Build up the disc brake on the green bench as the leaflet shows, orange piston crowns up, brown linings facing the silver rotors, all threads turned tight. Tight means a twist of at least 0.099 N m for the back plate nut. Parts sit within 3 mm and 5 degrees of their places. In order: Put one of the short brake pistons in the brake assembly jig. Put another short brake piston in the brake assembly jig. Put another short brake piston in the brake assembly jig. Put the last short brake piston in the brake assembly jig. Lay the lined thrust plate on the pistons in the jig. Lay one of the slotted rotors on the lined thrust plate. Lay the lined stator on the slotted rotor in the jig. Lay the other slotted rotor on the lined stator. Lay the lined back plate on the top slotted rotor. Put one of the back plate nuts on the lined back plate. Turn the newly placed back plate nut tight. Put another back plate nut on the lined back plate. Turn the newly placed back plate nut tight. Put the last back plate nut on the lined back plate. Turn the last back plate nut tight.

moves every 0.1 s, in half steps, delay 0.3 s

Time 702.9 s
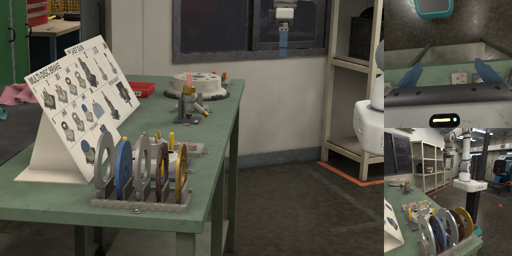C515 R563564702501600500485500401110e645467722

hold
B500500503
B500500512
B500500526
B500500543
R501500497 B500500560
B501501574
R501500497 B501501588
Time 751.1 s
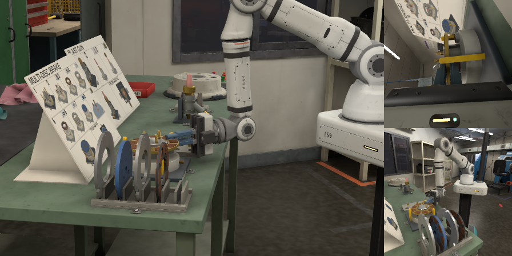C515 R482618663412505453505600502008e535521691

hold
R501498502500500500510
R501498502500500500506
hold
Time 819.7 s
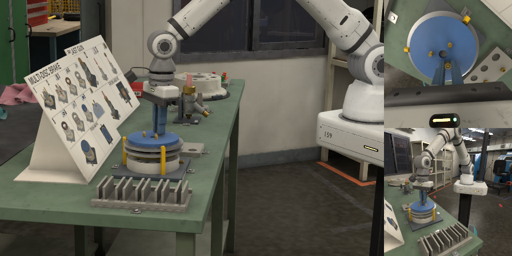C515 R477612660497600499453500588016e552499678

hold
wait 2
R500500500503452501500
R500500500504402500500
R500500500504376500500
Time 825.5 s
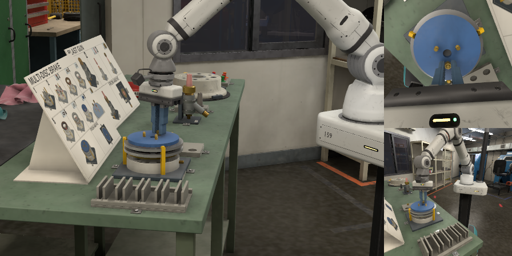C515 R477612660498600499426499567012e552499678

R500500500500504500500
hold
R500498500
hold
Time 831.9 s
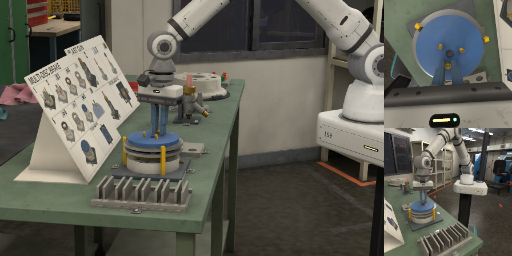C515 R477612660498600499413498549012e552499677

R500500500498528501500
hold
hold
hold
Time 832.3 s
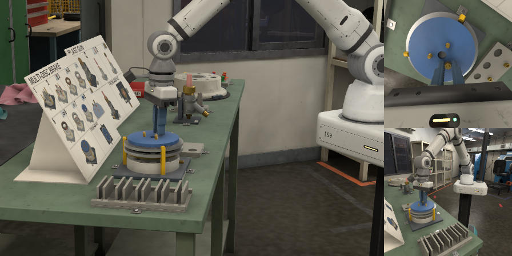C515 R477612660497600499457499590019e552499677

R500500500503450501500
R500500500504402500500
R500500500504376500500
R500500500504376500500
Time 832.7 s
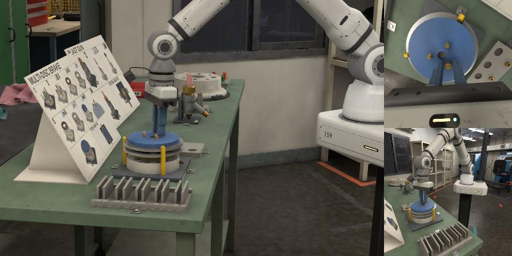C515 R477612660497600499456500590020e552499678

R500500500504376503500
R502498499504374503500
R503498501504374500500
R501500502504374500500
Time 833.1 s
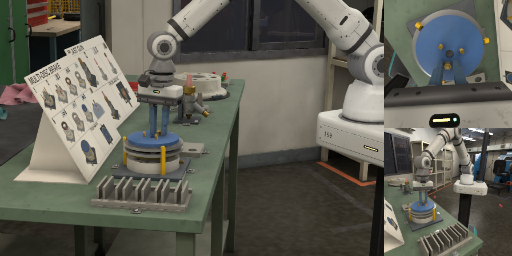C515 R477612660497600499403498526020e552499677

R500500500504376500500
R500500500505376502500
R502498499505376502500
R501500502504374500500
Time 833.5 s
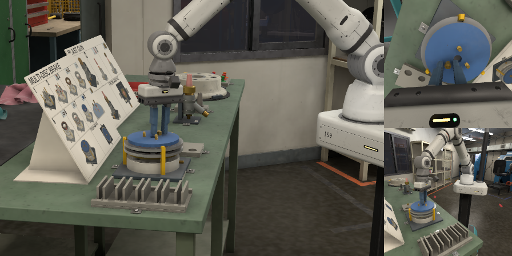C515 R477612660497600499419497441020e552499678

R501500502504374500500
R501500502503374501500
R500498500503376501500
R500498500505376502500
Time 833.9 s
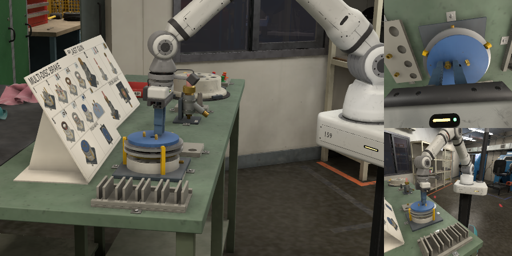C515 R477612661497600499494499400020e552499677

R500500500505376502500
R500500500505374502500
R500500500504374500500
R500500500505374502500
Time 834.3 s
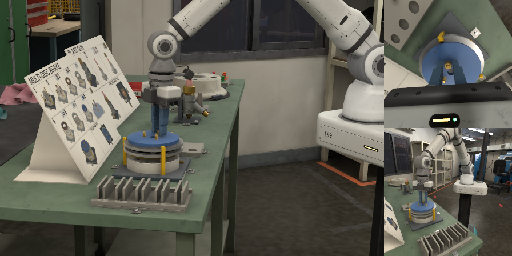C515 R477612661497600499573501431020e552499678

R500500500504376503500
R500498500503376501500
R499498503504382500500
R498500501505394502480
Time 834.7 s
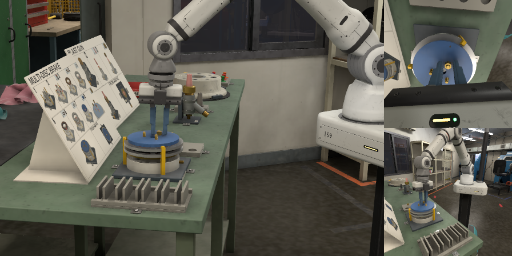C515 R477612660497600499599503513020e552499677

R500500500503432501500
R502500499500472500500
hold
hold
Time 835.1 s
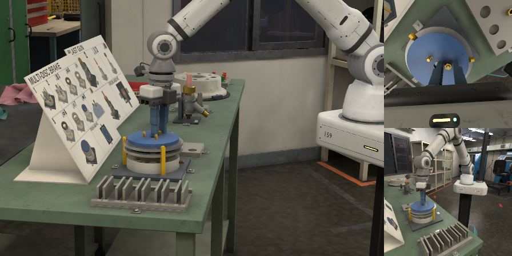C515 R477612661497600499561502579016e552499678

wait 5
R500502500498546501500
R500502500497592499500
R502502499496616500500
R502502499496618500500
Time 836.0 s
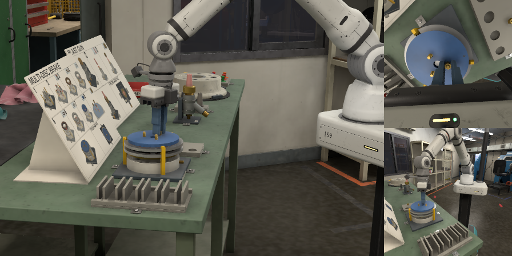C515 R477612661498600499557502582012e552499678

R502502499496618500500
R502502499495618498500
R502502499493618499500
R501502497494618501500
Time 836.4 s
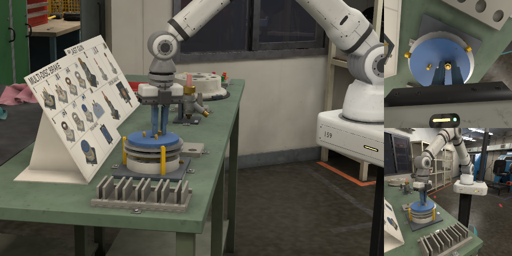C515 R477612661497600500597503524012e552499677

R501502497496618500500
R501502497495618498500
R499502498495620498500
R499502498495620498500
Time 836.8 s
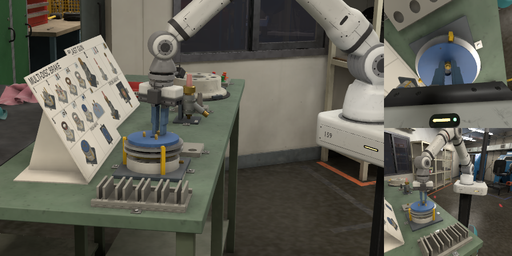C515 R477612661497600499583502445012e552499678

R499502498495618498500
R499502498496618500500
R499500498496618500500
R499500498494618501500
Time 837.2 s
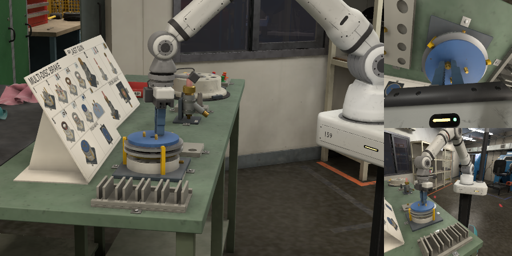C515 R477612661497600500514500401012e552499677

R499500498493618499500
R499500498493618499500
R499500498496618500500
R500502500496618500500
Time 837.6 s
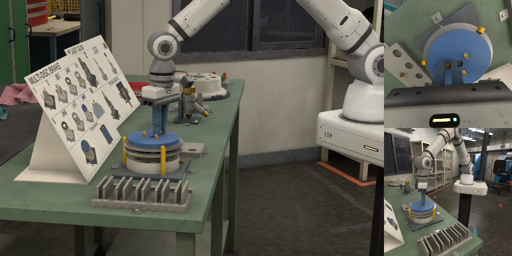C515 R477612660497600500437498423012e552499677

R500502500496612500500
R500502500496602500500
R500500500496574502500
R500500500498544501500
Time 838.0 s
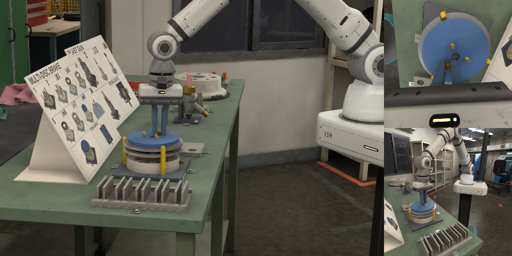C515 R477613660498600500400498495012e552499677

R500500500498528501500
R500500500498526501500
R500500500498526501500
R500500500500524500500
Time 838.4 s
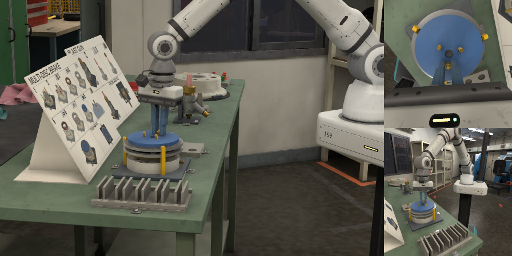C515 R477613660497600499412498547012e552499677

R500500500500518500500
R500500500500512500500
R500500500500510500500
R500500500500510500500
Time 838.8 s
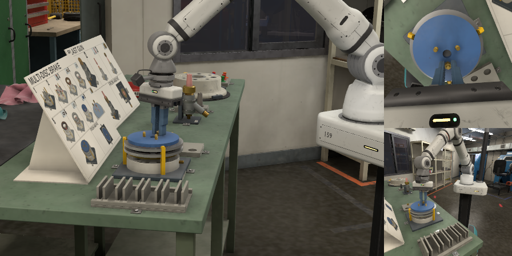C515 R477613660497600499421498562012e552499677

R500500500500500500500
hold
hold
hold
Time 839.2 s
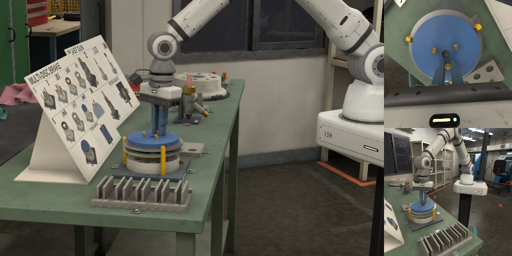C515 R477613660497600499426499567012e552499677

hold
R500500500500498500518
hold
hold
hold
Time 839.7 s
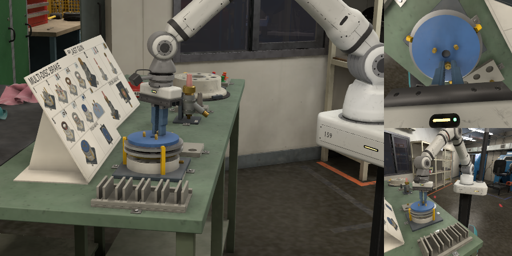C515 R477613660497600499425499566012e552499677

hold
hold
R500494500
R500488500
R501478502
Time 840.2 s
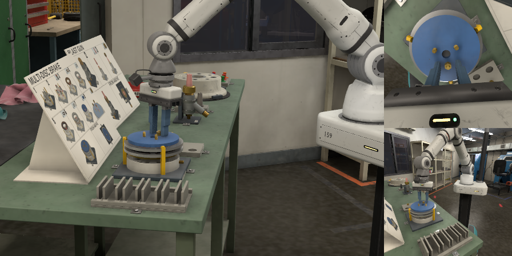C515 R477613660497600499425499566030e552499677

R501474502502496499500
R504476507501486497500
R504484513503474496500
R507496532503454496500
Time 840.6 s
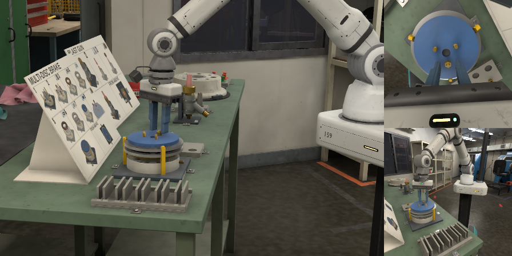C515 R477610660498600499424499565030e553498678

R509508549502434499500
R513522567502414499500
R516528577502402499500
R517532581502394499500
